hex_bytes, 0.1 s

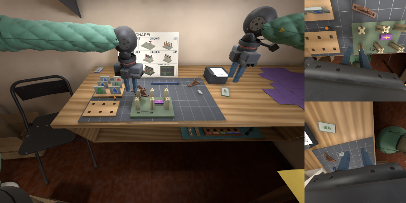R 359 280 494, 1 100 0, 1 0 -100, 34. L -95 331 476, 1 100 0, 96 -1 -27, 25. Camera 462, 0 65 76, 100 0 0

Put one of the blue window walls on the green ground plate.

800800800800800800B1582C7908077FA7FE8F0CFE
